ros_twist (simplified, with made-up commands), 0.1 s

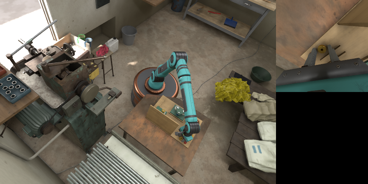R 647 539 827, 0 0 -100, -51 -86 0, 38. Base. Camera 1303 383 2077, -52 -25 -82, -58 80 13

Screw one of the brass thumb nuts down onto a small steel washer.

twist: {linear: {x: 0.000, y: 0.000, z: 0.000}, angular: {x: 0.00, y: 0.00, z: 0.00}}
gripper: {position: 0.000}
cmd_vel: {linear: {x: 0.000, y: 0.000}, angular: {z: 0.00}}
